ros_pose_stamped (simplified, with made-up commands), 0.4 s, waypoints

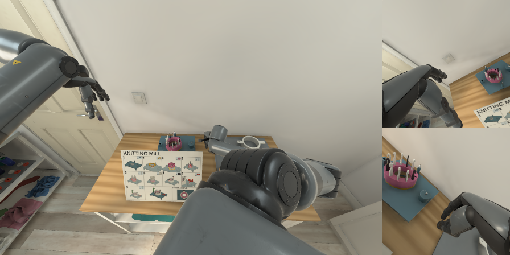R 285 -575 961, -2 3 -100, 62 -79 -3, 0, tips 24 35 124, 25 59 125, 6 44 75, -13 41 67. L 603 -233 1331, 0 1 -100, -65 76 0, 96, tips 17 13 122, 29 -106 123, 6 -107 125, -18 -107 121. Base. Head -58 42. Camera 93 -71 1588, 39 -63 -67, -85 -53 0
right_pose: {position: {x: 0.2854, y: -0.5746, z: 0.9613}, orientation: {x: -0.945, y: -0.327, z: 0.003, w: 0.014}}
right_gripper: {position: 0.0000}
right_thumb: {thumb_x: 0.0245, thumb_y: 0.0353, thumb_z: 0.1239}
right_index: {index_x: 0.0246, index_y: 0.0590, index_z: 0.1249}
right_middle: {middle_x: 0.0056, middle_y: 0.0442, middle_z: 0.0751}
right_ring: {ring_x: -0.0131, ring_y: 0.0405, ring_z: 0.0668}
left_pose: {position: {x: 0.6026, y: -0.2329, z: 1.3312}, orientation: {x: -0.345, y: 0.939, z: 0.003, w: 0.003}}
left_gripper: {position: 0.0960}
left_thumb: {thumb_x: 0.0169, thumb_y: 0.0127, thumb_z: 0.1220}
left_index: {index_x: 0.0291, index_y: -0.1060, index_z: 0.1235}
left_middle: {middle_x: 0.0056, middle_y: -0.1069, middle_z: 0.1246}
left_ring: {ring_x: -0.0180, ring_y: -0.1070, ring_z: 0.1210}
base: {forward: 0.0000, left: 0.0000, turn_left: 0.000}
head: {pan: -1.013, tilt: 0.735}

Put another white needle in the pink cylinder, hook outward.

right_pose: {position: {x: 0.1652, y: -0.5812, z: 0.9472}, orientation: {x: -1.000, y: -0.004, z: 0.001, w: 0.008}}
right_gripper: {position: 0.0011}
right_thumb: {thumb_x: 0.0244, thumb_y: 0.0352, thumb_z: 0.1239}
right_index: {index_x: 0.0244, index_y: 0.0585, index_z: 0.1245}
right_middle: {middle_x: 0.0056, middle_y: 0.0443, middle_z: 0.0751}
right_ring: {ring_x: -0.0131, ring_y: 0.0405, ring_z: 0.0670}
left_pose: {position: {x: 0.6040, y: -0.2326, z: 1.3297}, orientation: {x: -0.345, y: 0.939, z: 0.002, w: 0.003}}
base: {forward: 0.0001, left: 0.0000, turn_left: -0.001}
